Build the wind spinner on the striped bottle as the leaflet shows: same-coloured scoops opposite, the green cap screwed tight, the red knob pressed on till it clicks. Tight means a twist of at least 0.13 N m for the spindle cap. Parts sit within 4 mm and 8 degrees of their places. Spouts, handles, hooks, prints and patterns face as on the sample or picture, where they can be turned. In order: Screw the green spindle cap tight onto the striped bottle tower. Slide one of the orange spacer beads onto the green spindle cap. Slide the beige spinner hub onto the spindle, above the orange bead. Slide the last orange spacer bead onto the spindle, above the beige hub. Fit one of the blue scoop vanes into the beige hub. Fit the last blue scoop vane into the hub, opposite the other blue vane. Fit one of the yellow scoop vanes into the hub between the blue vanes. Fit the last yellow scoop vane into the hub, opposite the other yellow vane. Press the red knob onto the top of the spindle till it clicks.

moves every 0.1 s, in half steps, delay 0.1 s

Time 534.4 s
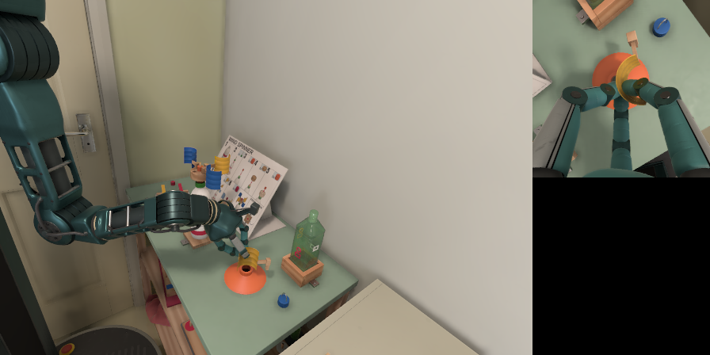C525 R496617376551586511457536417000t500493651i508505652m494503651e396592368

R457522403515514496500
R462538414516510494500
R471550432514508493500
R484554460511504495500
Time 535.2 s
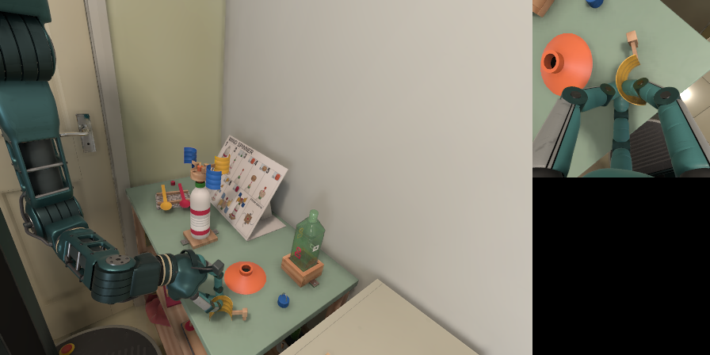C525 R486630354556580518452550428000t500493651i508505652m494503651e392592370

R500500500
hold
R500504500
R500508500
R500510500497502501500
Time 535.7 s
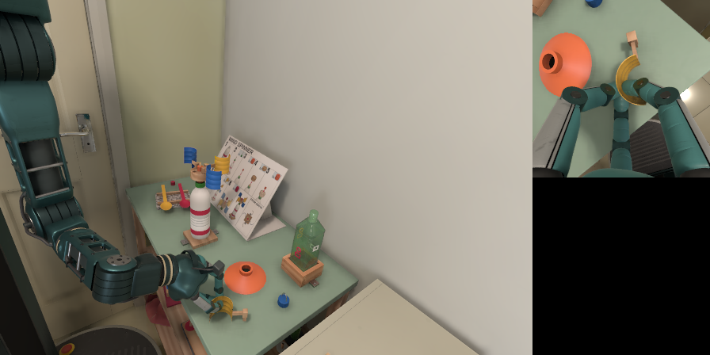C525 R486631354556581518451550428000t500493651i508505652m494503651e392592370

R500510500
R500510500
R500510500
hold
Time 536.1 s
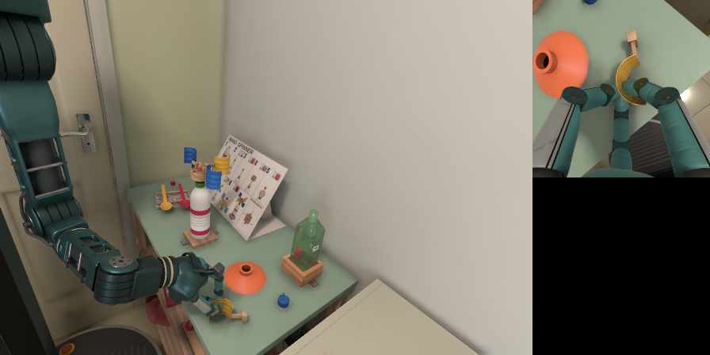C525 R486633354556581516451549428000t500493651i508505652m494503651e391592370

R500502500
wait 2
Rt500515490i477487482m521488483
Rt500504495i489494491m509495492
Rt500492500i503502498m495503499
R500502500t500488502i508505501m489506502
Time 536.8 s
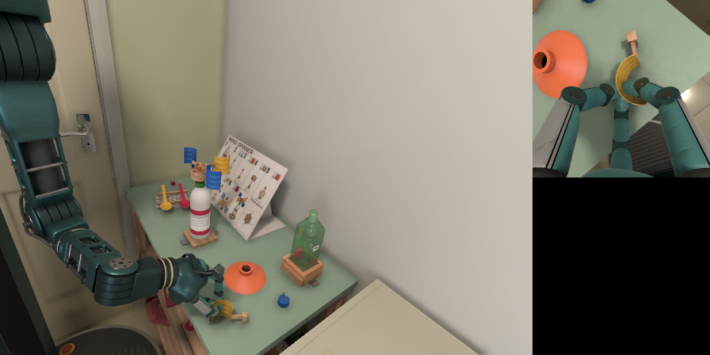C525 R486634354556581516451549428000t500492650i509505651m494504650e391592370

Rt500488503i509505501m488507502
Rt500493502m491505502
Rt500498501i502501501m497502501
R500496500t500501500
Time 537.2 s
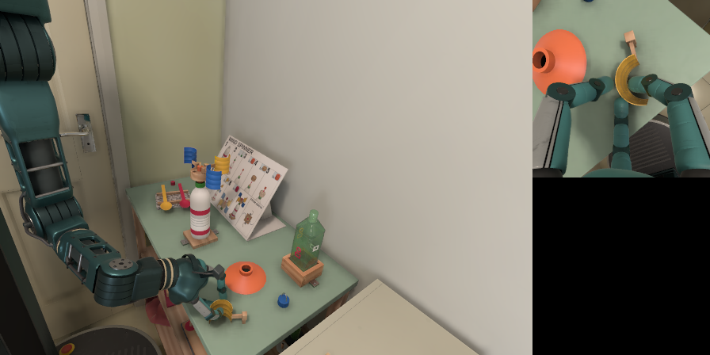C525 R486634354556581517451549428024t500480653i517510652m482510652e391592370

R500480500m501499500
R502462501498498499500
R502452508490490500500
R502454518481478499500
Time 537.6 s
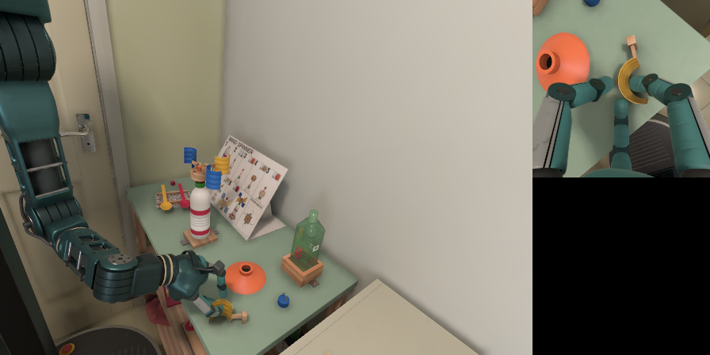C525 R486629355556581516452548427023t500481653i517510653m483510652e391592370

R502468526470466499500
R502484528462458496500
R502492528457454495500
R504494527457452495500
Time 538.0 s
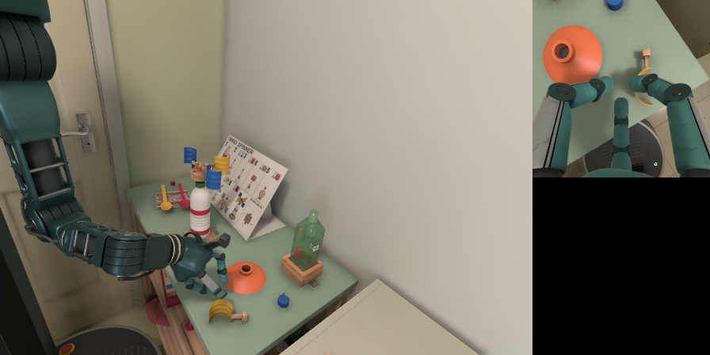C525 R487623360554583511473529408022t500481653i517510653m483510652e394592369

R503496524457454495500
R503498521458454493500
R504500519458454493500
R505502518458454493500
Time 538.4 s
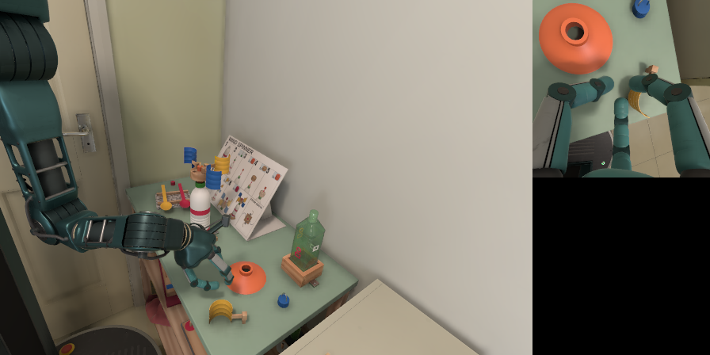C525 R487622364556583503506499400022t500481653i517510653m483510652e397592367

R504504515458454493500
R505504513458454493500
R507506512460452492500
R506510509460452492500
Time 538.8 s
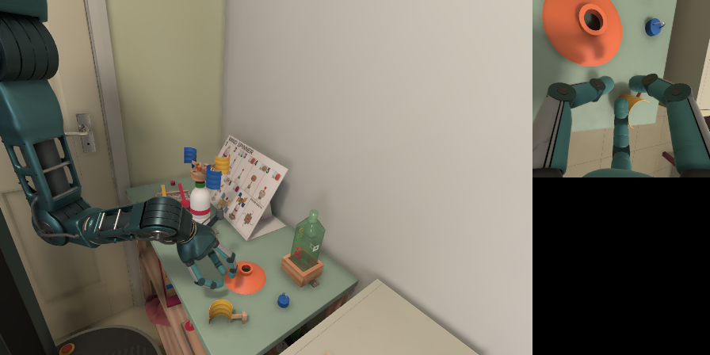C525 R488623367560580498537469412022t500481653i517510653m483510652e400592367

R504512508458452493500
R506512509460452495500
R507512507461452493500
R508512506463452494500
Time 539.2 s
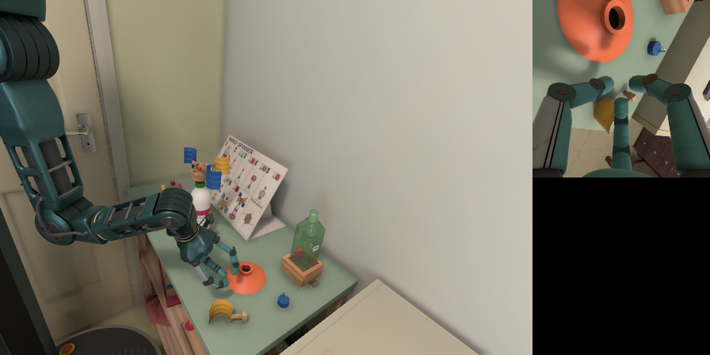C525 R490625369565576497561445443022t500481653i517510653m483510652e401592368

R507512505462450496500
R507510505462450499500
R505508503462450499500
R505504503462448499500
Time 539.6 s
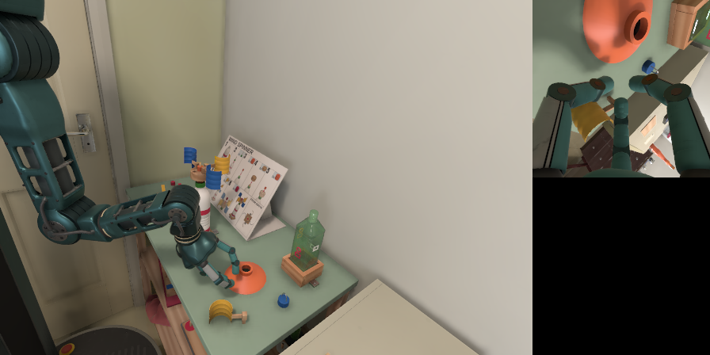C525 R491628370568573501573433484022t500481653i517510653m483510652e402592369

R506502502464448500500
R506500502464448502500
R506498499463450504500
R506496499463450504500
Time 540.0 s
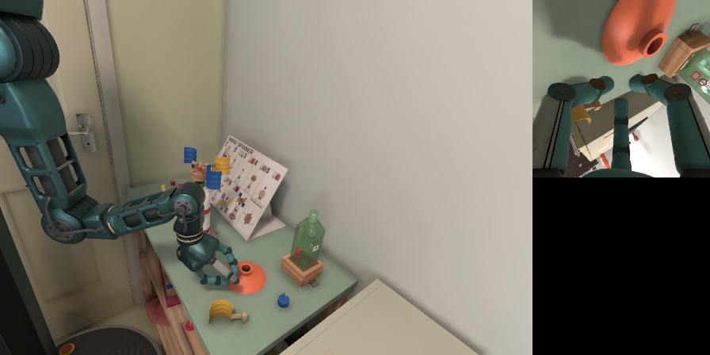C525 R492628370566575507570435529022t500481653i517510653m483510652e404592369

R507492497463450504500
R505490496464448507500
R503490495463448509500
R503490492463450508500
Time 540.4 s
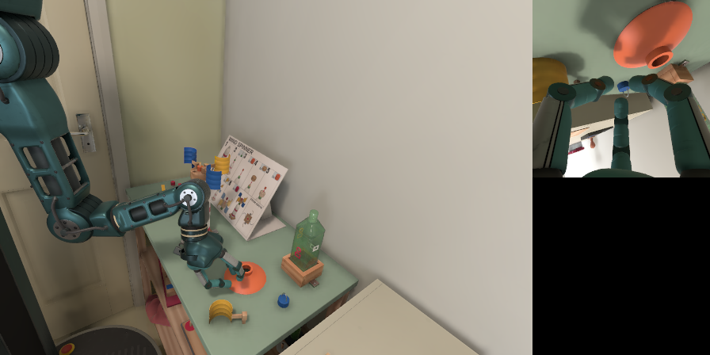C525 R493626369560579510555450568022t500481653i517510653m483510652e406591370

R502488489464450510500
R502486489463450511500
R502488489465450512500
R501490488465450512500
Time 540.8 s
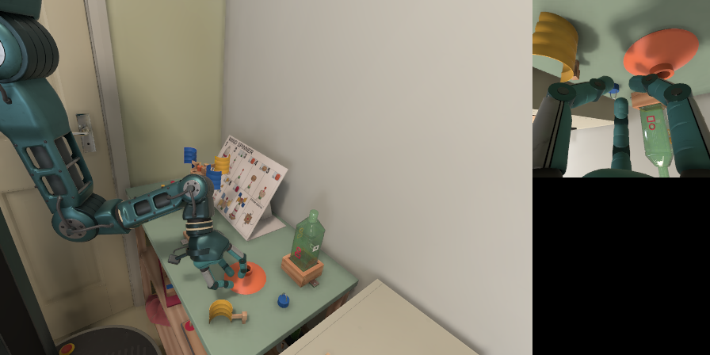C525 R494624367550586508528475593022t500481653i517510653m483510652e408591371

R500490486465448512500
R500490486465448512500
R501492484465450512500
R501494484464450514500
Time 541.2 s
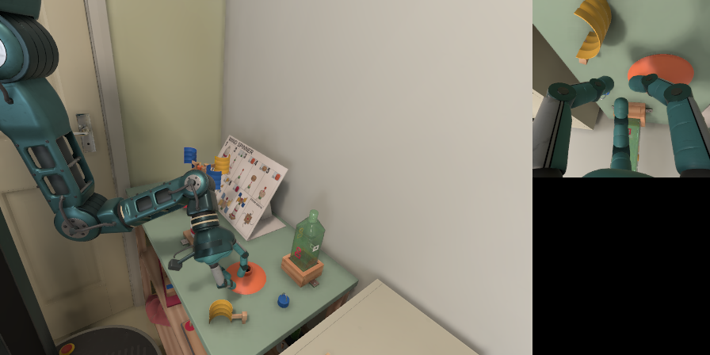C525 R494622364540592503493500600022t500481653i517510653m483510652e408591371

R501494484465448515500
R501496484465448515500
R502498482467450514500
R502498482467450514500
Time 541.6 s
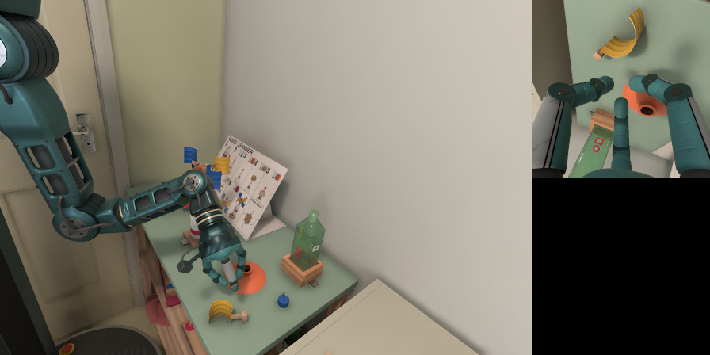C525 R494621360531595492456522587022t500481653i517510653m483510652e406591371

R501500484465450515500
R501502484465450515500
R500504486465452515500
R501502484468456515500
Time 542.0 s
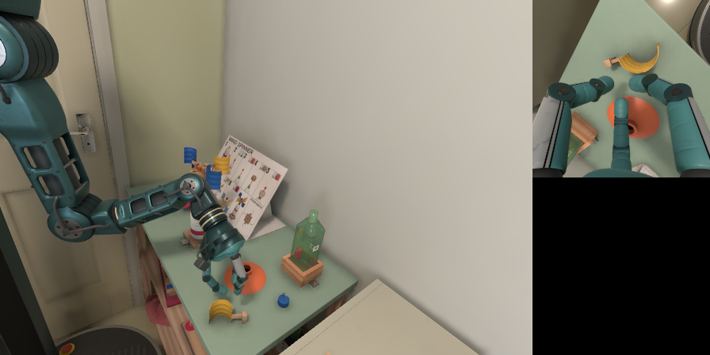C525 R494621357525594479426533559022t500481653i517510653m483510652e403592370

R501502488473466511500
R500504490480474508500
R499504494489486505500
hold
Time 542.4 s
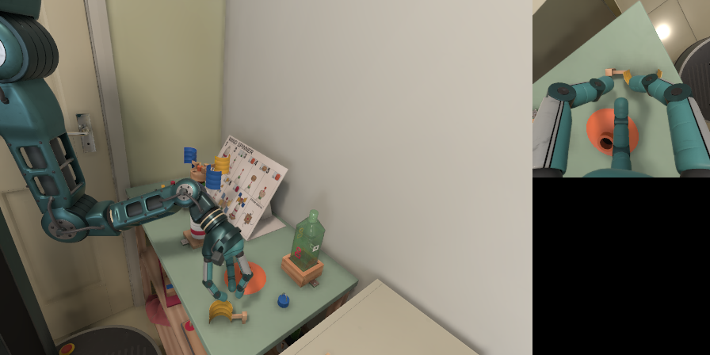C525 R494622354524592468413535534022t500481653i517510653m483510652e401592370

R500498500500500500500
hold
R502496501
R505486506503498502500
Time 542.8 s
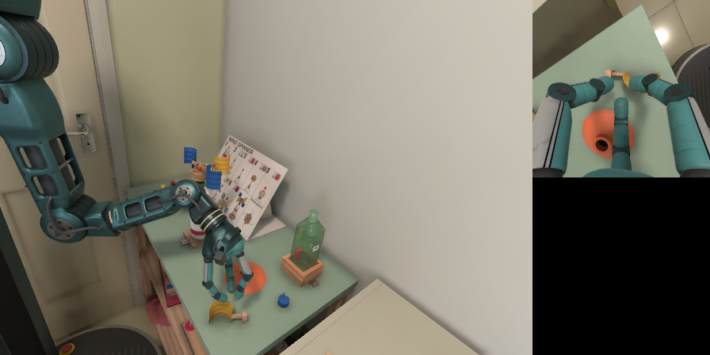C525 R494622354524591468412535533022t500481653i517510653m483510652e401592370

R509476508507496505500
R506492502510494507500
R503522492512492508500
R498548489509494508500
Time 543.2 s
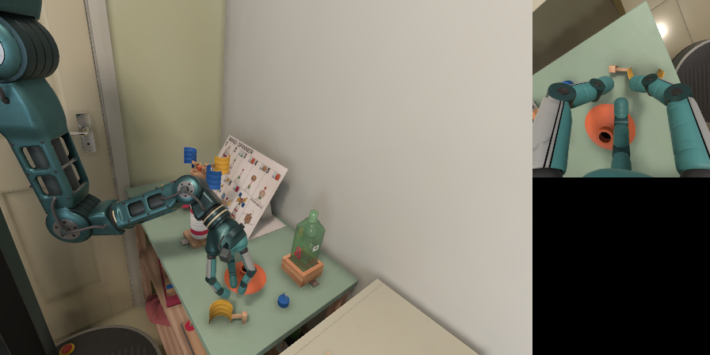C525 R495621354522594474410529532022t500481653i517510653m483510652e404592370

R495558489
R495552494
R497538498
R500520500
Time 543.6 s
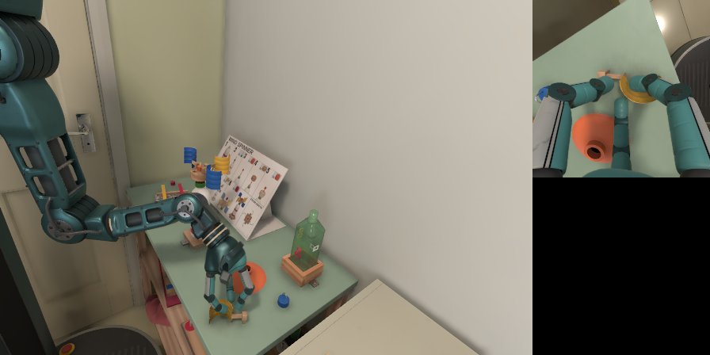C525 R495631353520595476409527531022t500481653i517510653m483510652e402592369

hold
R500500500
hold
Rt500503500i497498500m502499500
Rt500505500i495497500m504498500
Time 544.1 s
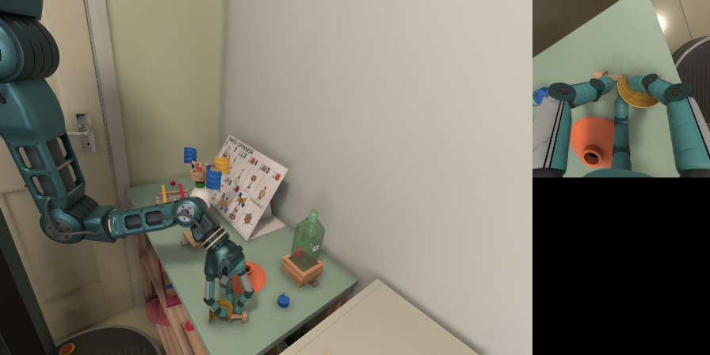C525 R495632353520595476409527531021t500482652i516509653m483510652e402592369

Rt500505500i495497499m504498500
Rt500505500i494497499m504497500
Rt500505500i495497500m504497500
Rt500505500i496498500m504497500
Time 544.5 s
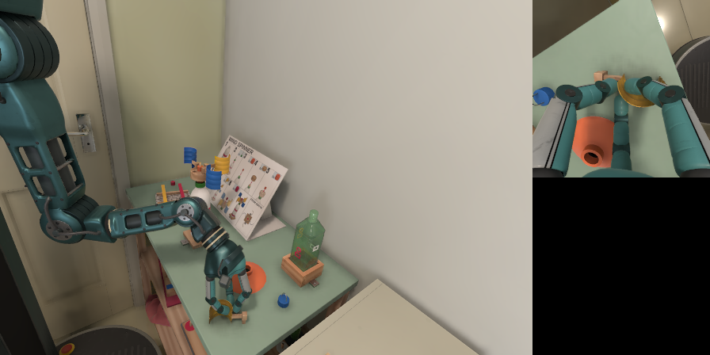C525 R495632353520595476409527531007t500489653i509505653m489506653e402592369

Rt500505500i495497500m505497500
Rt500501500i499499500m505497500
Rt500502499i498499499m502499499
Rt500510495i488493492m510494493
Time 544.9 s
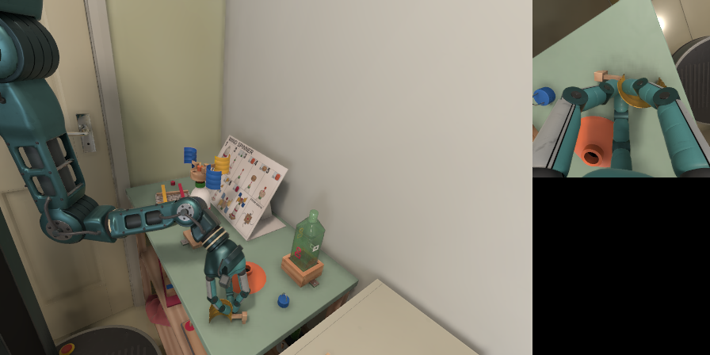C525 R494632353520595476409527531003t500491653i509505653m492505653e402592369

Rt500517490i478487484m519489485
Rt500521486i473484478m525486480
Rt500519487m522487482
Rt500518489m521488484
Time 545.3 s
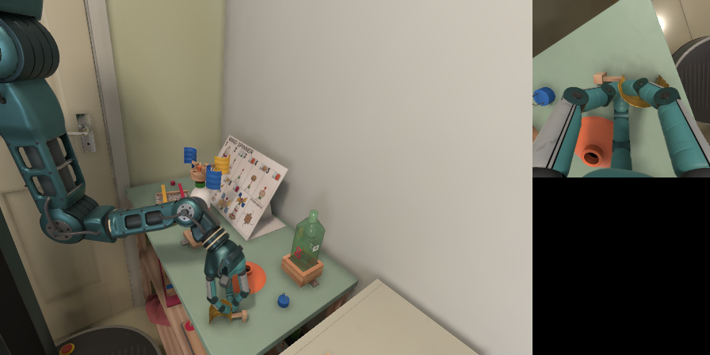C525 R495632353520595476409527531000t500494651i508505652m495503650e402592369

Ri474484479
R500498500
R500492500m521489484e500494500
R500482500e500482500
R500470500e500468500
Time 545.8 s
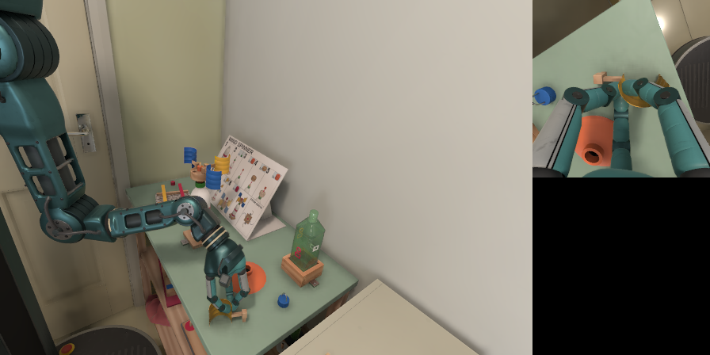C525 R494630353520595476409527531000t500495651i508505652m495503650e402590369

R500458500e502458501
R500446500t501517489i473484479m521489485e503454499
R500444500t501517489i473484479m521490485e503454499
R500452500t501517489i473484479m521490485e502456501
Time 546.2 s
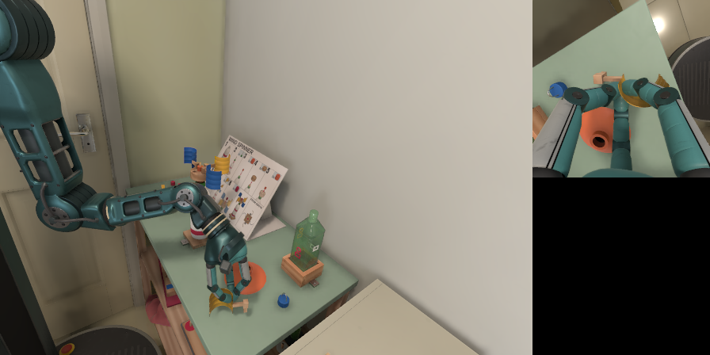C525 R495620353520595476409527531000t500494651i508505652m495503651e402581369

R500456500t501517489i473483478m521490484e500456500
R500458500t501517489i473483478m521490484e500456500
R500456500t501517489i473483478m521490485e500456500
R500456500t501517489i473483478m521490485e500456500
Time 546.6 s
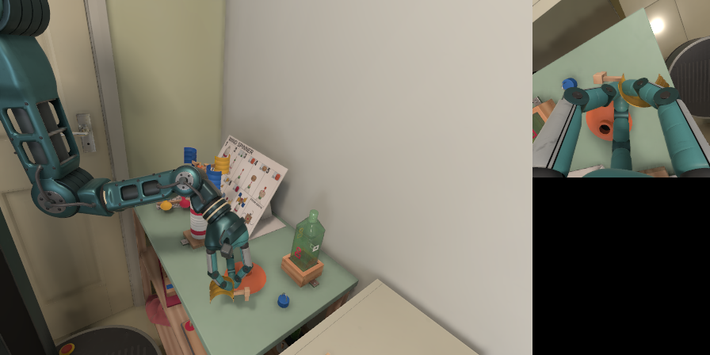C525 R495611353520595476409527531000t500494651i508505652m495503651e402572369

R500456500t501517489i473483478m521491485e500456500
R500458500t501517489i473483478m521491485e500456500
R500458500t501517489i473483478m521491485e500456500
R500456500t501517489i473483478m521491485e500456500
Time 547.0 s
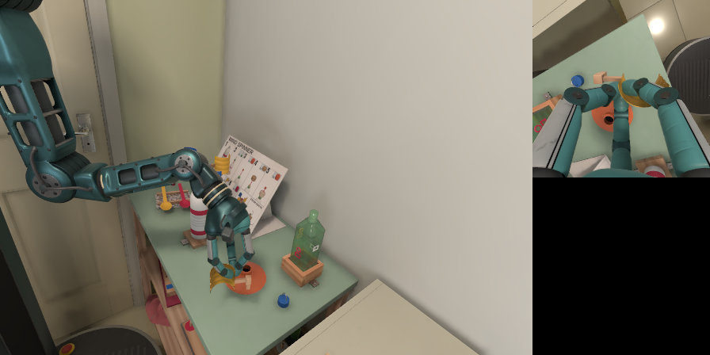C525 R495602353520595476409527531000t500494651i508505652m495503651e402563369

R500458500t501517489i473483478m521491485e500456500
R500460500t501517489i473483477m521491485e500456500
R500466500t502517489i473483477m521492485e498456499
R500476500t502517489i473482477m521492485e497464501
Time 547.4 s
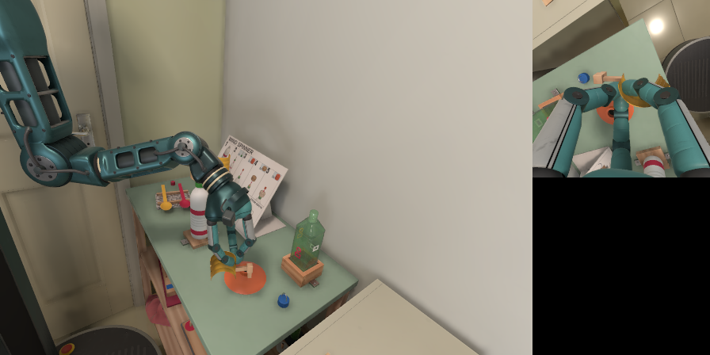C525 R495593353520595476409527531000t500494651i508505652m495503651e402554369

Rt502517489i473482477m521492485
Rt502517489i473482477m521492485
R500498500t502517489i473482477m521492485
Rt502517489i473482477m521492486
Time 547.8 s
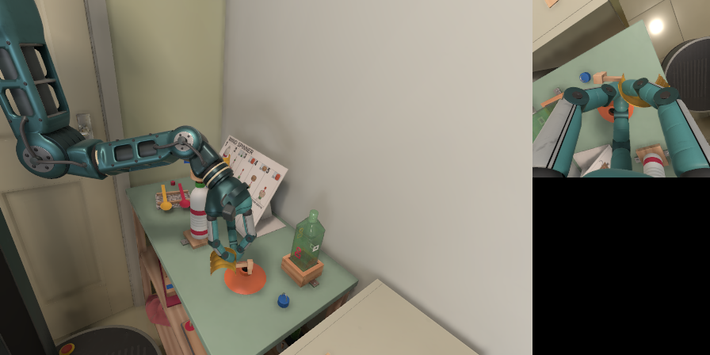C525 R495592353520595476409527531000t500494651i508505652m495503651e402552369

Rt502517489i473482477m521492486
R499496502t502517489i473482477m521493486
R498478503501500498500t502517489i473482477m521493486
R494458508503498495500t502517489i473482476m521493486
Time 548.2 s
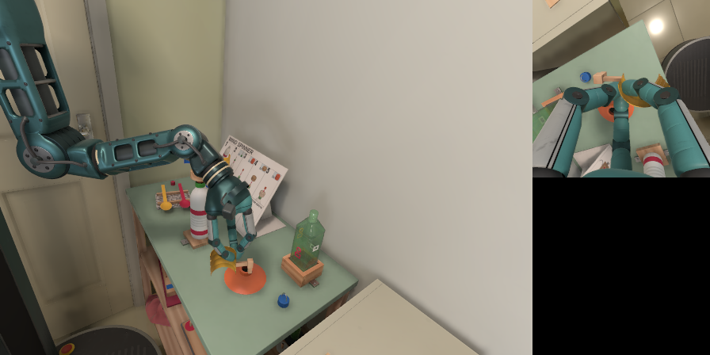C525 R494591353520595476409527531000t500494651i508505652m495503651e402552369

R485440526509492487500t502517489i473482476m521493486
R471434546514486480500t502517489i473482476m520493486
R459434564516484477500t502517489i473482476m520493486
R453436577516482480500t502517489i472482476m520493486
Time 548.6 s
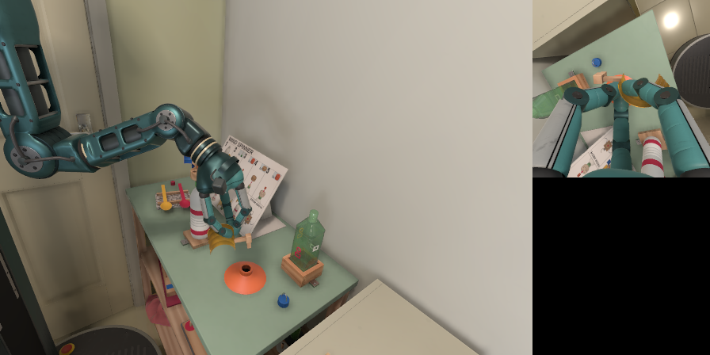C525 R490578362534593486411536527000t500494651i508505652m495503651e393552369

R453442584513480485500t502517489i472482476m520494487
R453448587508480491500t502517489i472482476m520494487
R454454589504482498500t502517489i472482476m520494487
R452456591499482502500t502517489i472482476m520494487
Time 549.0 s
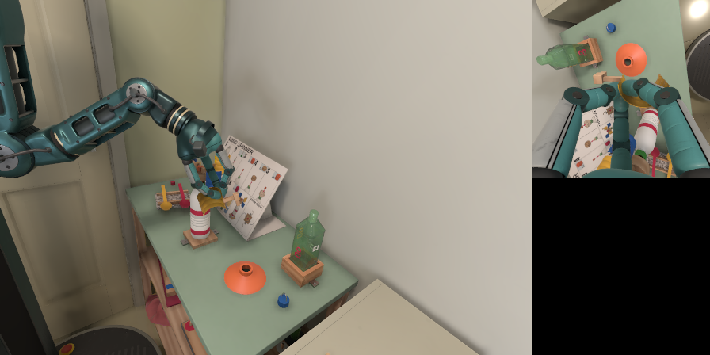C525 R480566380542591497411542517000t500494651i508504652m495503651e385552365

R449462593495482504500t502517490i472482476m520494488
R447466595494482505500t502517490i472481476m520494488
R443472594492482509500t502517490i472481476m520495488
R437478593489480512500t502517489i472481475m520495487
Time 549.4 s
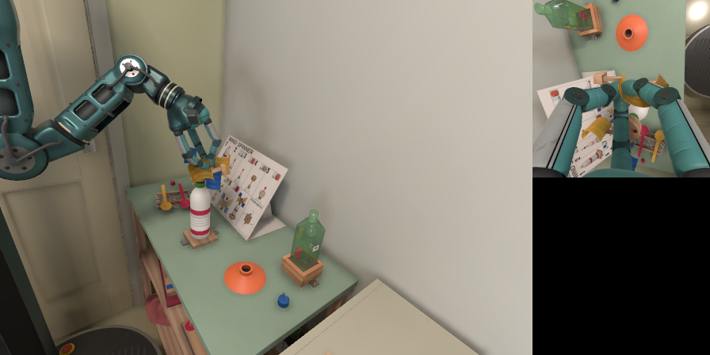C525 R469559399539592498408540503000t500494651i508504652m495503651e390552365

R430486588486478517500t502517489i472481475m520495487
R426496580485476521500t502517489i472481475m520495487
R430518564485478521500t502517489i472481475m519495488
R441538544488480518500t502517489i472481475m519495488
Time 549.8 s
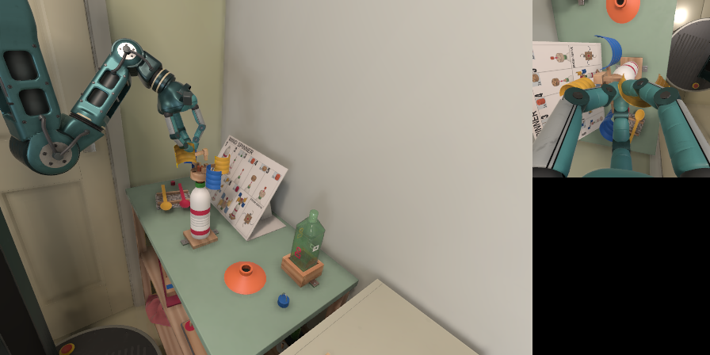C525 R454558415529596494405528485000t500494651i508504652m495503651e396552373

R464546524494488513500t502516489i472481475m519495488
R484542509t503516489i472481475m519496488
R497526501t503516489i472481475m519496488
R500510500t503516490i472481475m519496489
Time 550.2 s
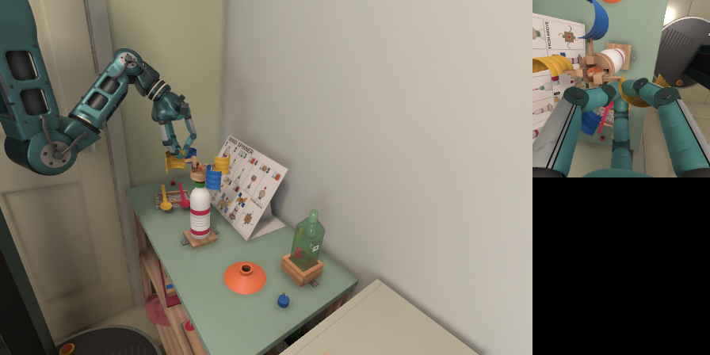C525 R448567418524597493405522479000t500494651i508504652m495503651e394552370

R502502501t503516490i472481475m519496489
Rt503516490i472481475m519496489
Rt503516490i472481475m519496489
R502500501498500503500t503516490i472481475m519496489
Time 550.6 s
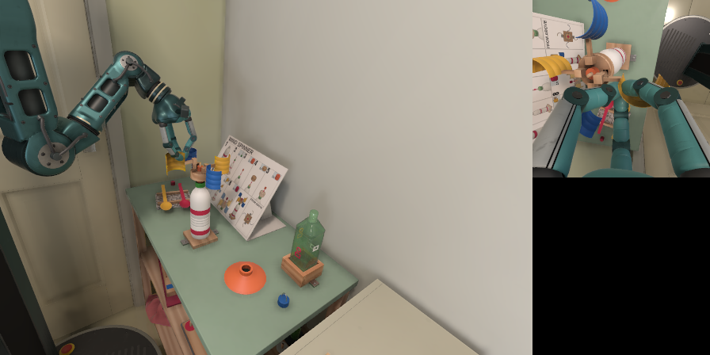C525 R449567418524597493405522479000t500494651i508504652m495503651e394552370

R505500503495502507500t503516490i472481475m519497489
R505502503t503516490i472481474m518497489
R503506502t503516490i472481474m518497489
R500508500t503516490i472481474m518497489
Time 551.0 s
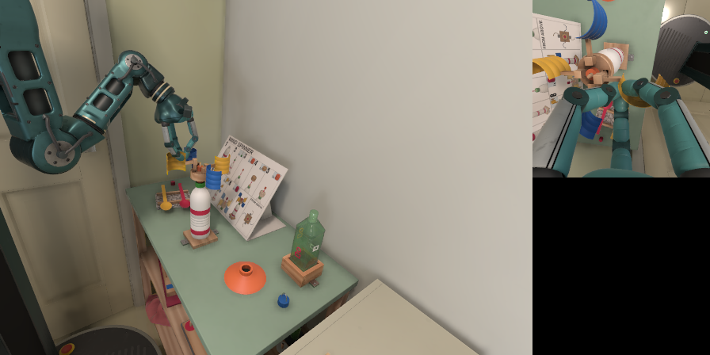C525 R449568419521597491404519480000t500494651i508504652m495503651e395552372

R498508499t503516490i472481474m518497489
R498508499t503516491i472481475m518497490
R500508500t503516490i472481474m518497490
R502508501499500502500t503516490i472481474m518497490
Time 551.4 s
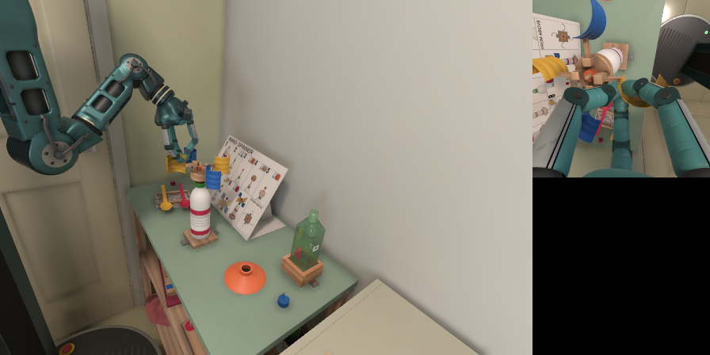C525 R449569418521597491404519480000t500494651i508504652m495503651e395552371

R502508501499500504500t503516490i472480474m518498490
R502506501498500506500t503516490i472480474m518498490
R502506501498500506500t503516490i472480474m518498490
R502504501498500503500t503516490i472480474m518498490
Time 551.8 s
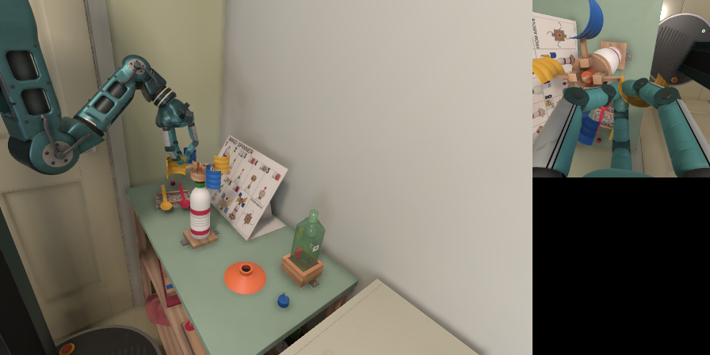C525 R449570418517598489403515479000t500495651i508504652m495503651e396552372

Rt503516490i472480474m518498490
Rt503516490i472480474m518498490
Rt503516490i472480474m518498490
Rt502512493i478484482m514499493
Rt501504498i492494495m505500498
Rt500499500i501500500m499500500
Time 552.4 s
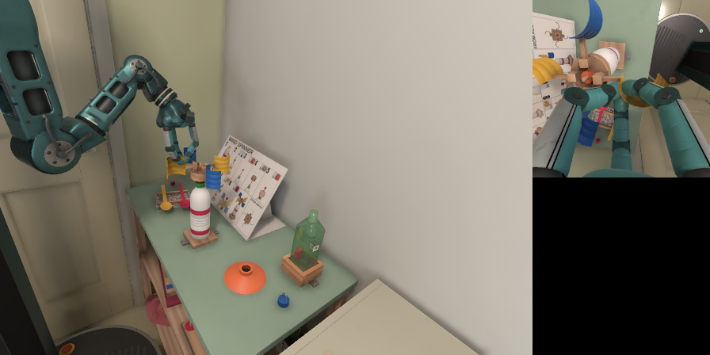C525 R449570419517598489403515479000t500494651i508505652m495503651e396552372

Rt500499500m499501500
Rt500498500i501500500m498501500
Rt500498500i501500500m498501500
R500498500t500494500i504502499m495503500
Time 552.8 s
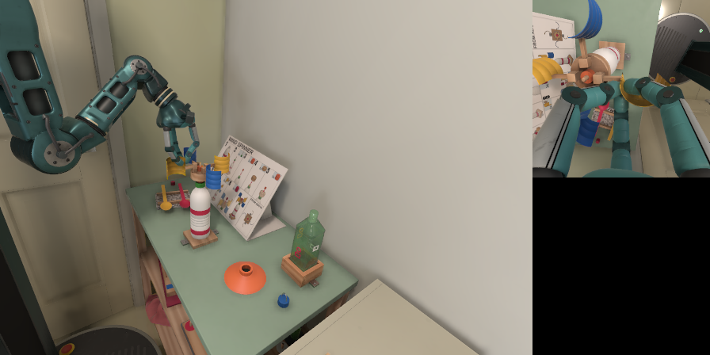C525 R449571419517598489403515479003t500491652i511506653m492504651e396552372

R500486500t500492500i506504499m493504501
R500468500t500493501
R504448505502498501500t500495501i503502500m496502501
R509438508501498506500i500500501
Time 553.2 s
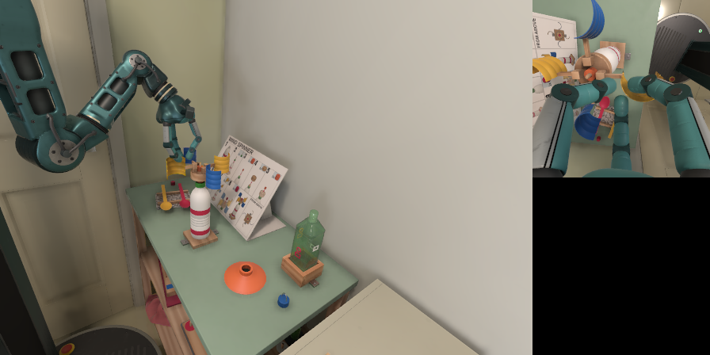C525 R449565419517598490403514479018t500483652i516509652m486508652e398552376

R527452511500494514500m499501500
R541476511499490523500
R539508507498488525500
R528530502500490522500
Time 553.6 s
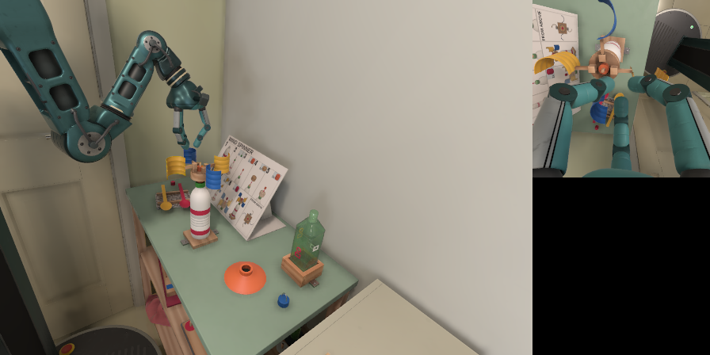C525 R455559421504599490404501473019t500482653i516509653m485509652e408549386

R511540498500494514500
R501536498
R496522499
R497508501
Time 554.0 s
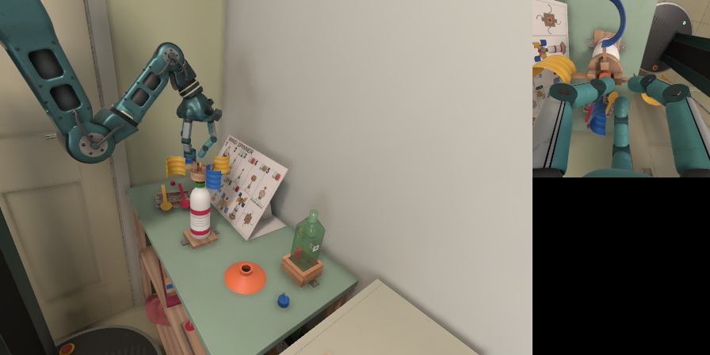C525 R457566421498599490405495471019t500482653i516509653m485509652e407550384

hold
hold
hold
R500500500
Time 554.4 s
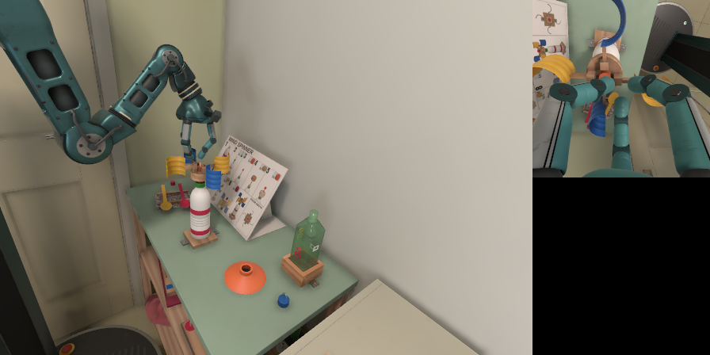C525 R457566421498599490405495471019t500482653i516509653m485509652e407550384

Rt500505500i495497500m504498501
R500502500
R500506500t500505500i495497500m504497500
R500508500t500505500i495497499m506497499
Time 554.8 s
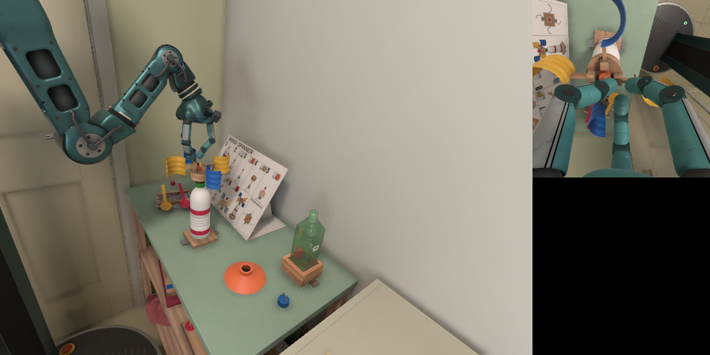C525 R457567421498599490405495471010t500487653i511506653m488507653e407550383

R500508500t500505500i495497500m505497500
R501508498t500505500i495497500m505497500
R501508498t500505500i496497500m505497500
R500506500t500504498i494497497m506497497
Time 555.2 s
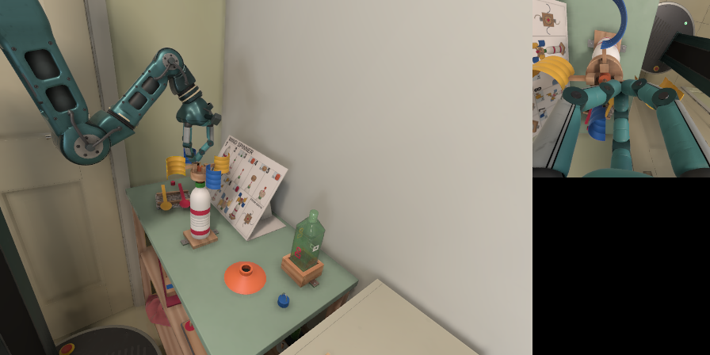C525 R457568421498599490405495471000t500492653i507504654m492504654e406550382

R500506500t500506497i493496496m507496496
Ri493496496
R499506502
R498508503
